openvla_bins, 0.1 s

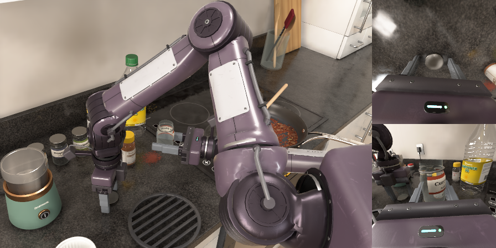R -76 46 941, -99 -14 9, 15 -56 82, 45. L -199 190 883, -8 82 57, 8 -57 82, 69. Camera 1600, 8 -82 -57

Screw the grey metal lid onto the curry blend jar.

128 128 128 128 128 128 83 128 128 128 128 128 128 72
